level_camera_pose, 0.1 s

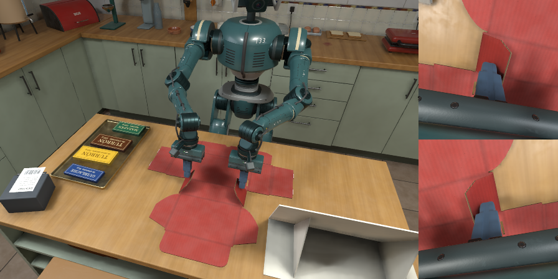R -79 718 691, -6 98 -18, -96 -1 27, 0. L 118 718 639, -6 98 -18, -96 -1 27, 0. Base. Camera 778, 0 63 78, 100 0 0
R480680423494598482404499527000 L530680410494598482404499527000 B500500500

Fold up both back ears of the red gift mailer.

R484684422494598482404499527000 L526683411
